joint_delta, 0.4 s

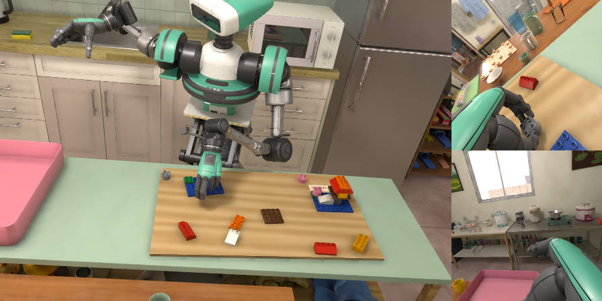R joints 70 116 -20 142 64 -90 127, 388 -426 1225, 77 -11 -63, 6 -97 24, 96, tips 15 -12 123, 21 106 124, 4 106 125, -13 107 122, -28 104 102. L joints 34 14 -36 117 -1 -97 44, 511 62 859, 7 -2 -100, -99 -11 -7, 25, tips 15 -27 124, 24 -66 125, 6 -67 125, -10 -42 56, -22 -41 51. Torso joints 215. Base. Camera 1468 273 1677, -83 -13 -55, -21 97 10

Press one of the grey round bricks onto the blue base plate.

R499500500500500500500500 L440503470624440388546485t501485496i499508498m500507497r499500500l500500500 B500500500
